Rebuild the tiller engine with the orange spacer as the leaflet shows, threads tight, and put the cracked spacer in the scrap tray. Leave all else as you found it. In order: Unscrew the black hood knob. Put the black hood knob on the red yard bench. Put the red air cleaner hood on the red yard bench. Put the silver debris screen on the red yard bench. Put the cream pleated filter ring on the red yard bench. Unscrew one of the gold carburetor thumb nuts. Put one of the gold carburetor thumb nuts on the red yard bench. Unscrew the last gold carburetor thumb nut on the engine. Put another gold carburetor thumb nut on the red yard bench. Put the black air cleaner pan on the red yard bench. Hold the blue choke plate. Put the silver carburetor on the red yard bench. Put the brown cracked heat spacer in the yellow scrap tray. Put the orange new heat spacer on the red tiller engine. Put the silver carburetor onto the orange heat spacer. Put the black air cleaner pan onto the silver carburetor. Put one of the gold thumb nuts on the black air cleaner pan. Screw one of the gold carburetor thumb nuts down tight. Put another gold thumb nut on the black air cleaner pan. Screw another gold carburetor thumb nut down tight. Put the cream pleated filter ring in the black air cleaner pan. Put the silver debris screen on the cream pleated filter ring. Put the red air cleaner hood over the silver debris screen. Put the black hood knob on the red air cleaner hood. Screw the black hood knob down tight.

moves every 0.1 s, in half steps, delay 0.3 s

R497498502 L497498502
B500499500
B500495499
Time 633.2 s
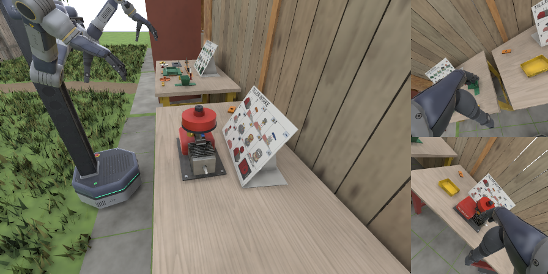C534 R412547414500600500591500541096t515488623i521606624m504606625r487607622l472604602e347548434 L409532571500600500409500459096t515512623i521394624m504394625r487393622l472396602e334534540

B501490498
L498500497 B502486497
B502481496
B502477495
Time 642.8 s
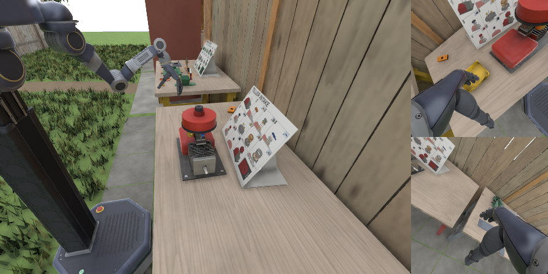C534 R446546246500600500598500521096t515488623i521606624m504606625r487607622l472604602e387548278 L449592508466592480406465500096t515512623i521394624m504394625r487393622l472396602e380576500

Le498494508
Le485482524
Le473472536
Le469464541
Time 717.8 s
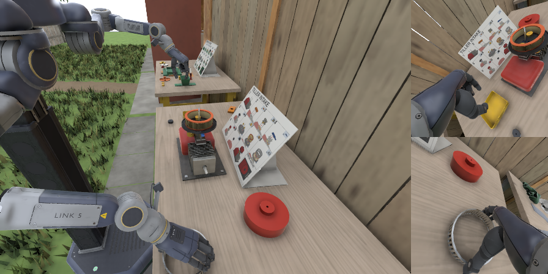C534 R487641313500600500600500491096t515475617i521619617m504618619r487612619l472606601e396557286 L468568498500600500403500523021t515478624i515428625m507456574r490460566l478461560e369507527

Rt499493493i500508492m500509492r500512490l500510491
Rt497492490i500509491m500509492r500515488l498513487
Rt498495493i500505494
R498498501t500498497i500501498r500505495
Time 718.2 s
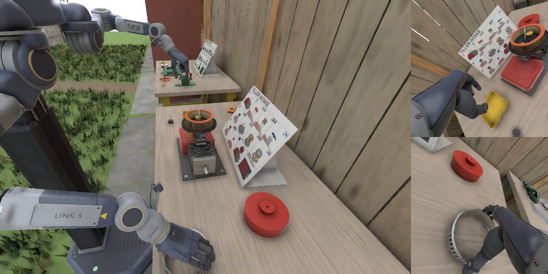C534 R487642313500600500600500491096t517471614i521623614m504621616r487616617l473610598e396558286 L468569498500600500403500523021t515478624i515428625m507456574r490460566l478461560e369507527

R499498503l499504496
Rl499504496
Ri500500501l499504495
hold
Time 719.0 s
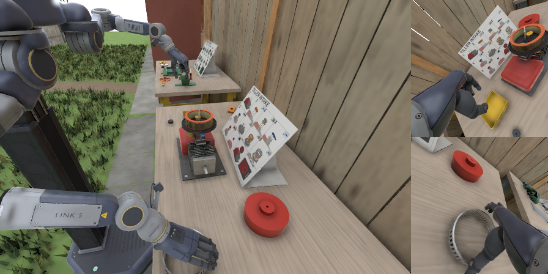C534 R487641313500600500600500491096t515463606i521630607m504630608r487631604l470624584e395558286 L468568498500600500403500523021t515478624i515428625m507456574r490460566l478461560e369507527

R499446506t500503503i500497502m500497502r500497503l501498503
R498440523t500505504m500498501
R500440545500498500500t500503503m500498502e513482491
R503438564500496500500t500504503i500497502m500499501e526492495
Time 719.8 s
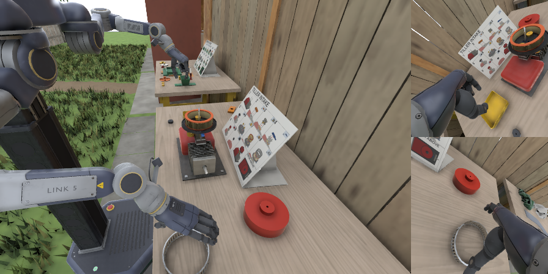C534 R488623323500600500600500492096t515468610i521626610m504628610r487628607l470623586e397551283 L468568498500600500403500523021t515478624i515428625m507456574r490460566l478461560e369507527

R503436586500492500500m500501500e575502509
R502436584500492500500e585498514
R504436583500490500500e591496523
R505438585500490500500e596494531
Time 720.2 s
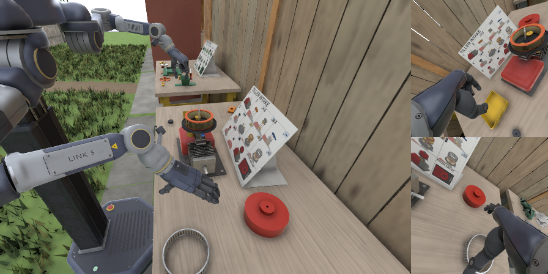C534 R489608342500600500600500497096t515467610i521626610m504627611r487628607l470623586e409553284 L468569498500600500403500523021t515478624i515428625m507456574r490460566l478461560e369506527

R503438586500492500500e601488539
R503436586500492500500e602484548
R503436586502490499500e598478556
R503438586502490499500e594472565
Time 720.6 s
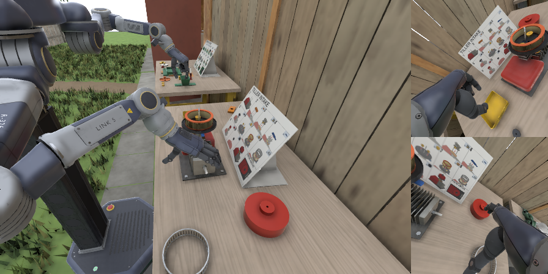C534 R490594360500600500600500504096t515466609i521627609m504628611r487628607l470623586e429552289 L468568498500600500403500523021t515478624i515428625m507456574r490460566l478461560e369506527

R503438586500492500500e591468575
R502444589500492500500e582466580
R503456593500492500500e572468587
R504470599500492500500e562474593
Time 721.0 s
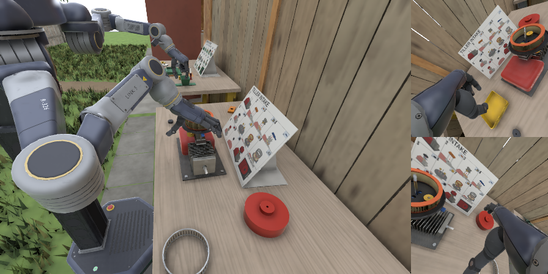C534 R491581380500600500599500510096t515466609i521627609m504628611r487628607l470623586e451547301 L468569498500600500403500523021t515478624i515428625m507456574r490460566l478461560e369507527

R504482602500494500500e552480595
R502492599502494499500e538486589
R502500589502494499500e526490585
R502506577e518494572
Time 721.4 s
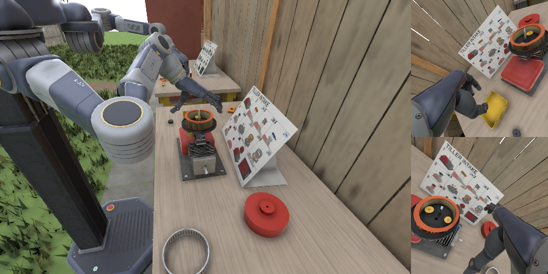C534 R493571401500600500599500516096t515466609i521627609m504628611r487628607l470623586e467540320 L468569498500600500403500523021t515478624i515428625m507456574r490460566l478461560e369506527

R501512561502498499500
R502524539
R500536522502498499500
R498550508
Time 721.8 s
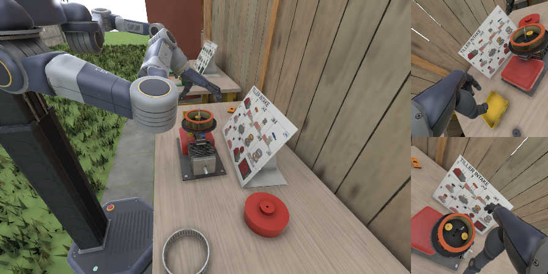C534 R494571421499600500598501520096t515466609i521627609m504628611r487628607l470623586e474537339 L468569499500600500403500523021t515478624i515428625m507456574r490460566l478461560e369506527

R497560499e492526495
R500556496
R500544496
R497532499
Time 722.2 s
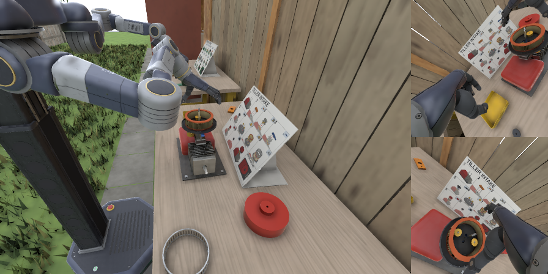C534 R494579428500600500598500521096t515466609i521627609m504628611r487628607l470623586e474541344 L468569499500600500403500523021t515478624i515428625m507456574r490460566l478461560e369506527

R497520499t500503503i500496504m500495504r500496503l501496504
R498510497t500510507i500488509m500487509r500489509l502489511
R500504496t500512508i500487509m500487509r500489509
Ri500486509m500487508r500488508l501490508
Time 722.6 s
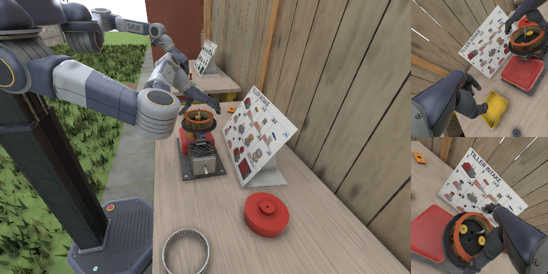C534 R494589428500600500598500521096t515466609i521627609m504628611r487628607l470623586e472546343 L468569498500600500403500523021t515478624i515428625m507456574r490460566l478461560e369506527

R499500498t500505503i500490506m500495503r500489506l500495504
Rt500495498i500499500m500500499r500494503l500496503
R496502498t500502500i499496501m500499499
Rt500513505i499492502m500495501
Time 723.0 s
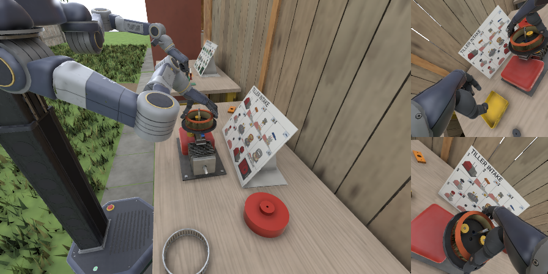C534 R494591428500600500598500521096t515476617i521615619m504614621r487615617l472611598e472547343 L468569499500600500403500523021t515478624i515428625m507456574r490460566l478461560e369506527

Rt501520507i499486504m500492502
hold
Rt500522506i500481506m500488504r500495502l500496502
Rm500487504
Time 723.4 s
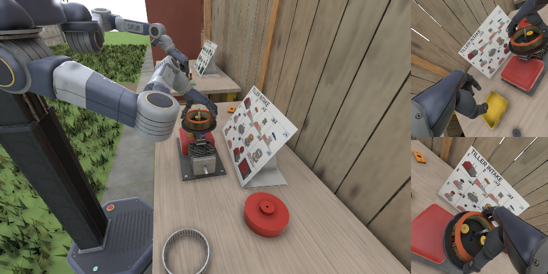C534 R494591428500600500598500521096t515477617i521613620m504612621r487609620l472607601e472547343 L468569499500600500403500523021t515478624i515428625m507456574r490460566l478461560e369506527

R499500498i499480506r500497501
R499490498t498521505i499480506
R499474498
R499452498e509474503
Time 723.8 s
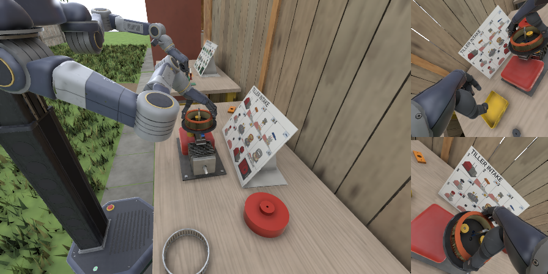C534 R494590428500600500598500521096t516479619i522612620m504612623r487608621l472603603e472547343 L468569498500600500403500523021t515478624i515428625m507456574r490460566l478461560e369506527

R498434497e512464507
R498426497t497519504i499479506m501487502r501497501e511462510
R498428497e510466508
R496438491e507472503
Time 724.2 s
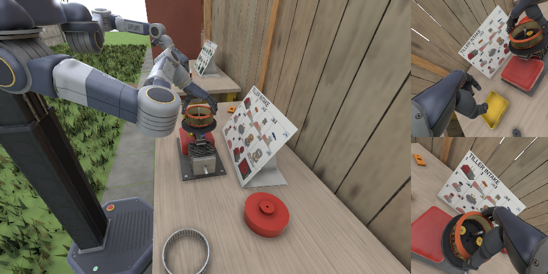C534 R494583428500600500598500521096t517480619i521613620m503612623r487608621l472603603e473544343 L468569499500600500403500523021t515478624i515428625m507456574r490460566l478461560e369506527

R494452480e503480491
R489468457e498488468
R482482435t496519504i499478506r501496501e491498446
R476500415e481512426
